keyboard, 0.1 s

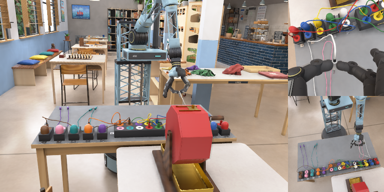R 250 426 1426, 10 88 -47, -97 19 14, 6, tips 0 -19 158, 30 94 176, 0 11 159, -30 94 176. Base. Camera 614, 1 31 95, 100 -4 0

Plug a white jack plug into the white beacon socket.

> a6 r3 s10 k3 e1 x6
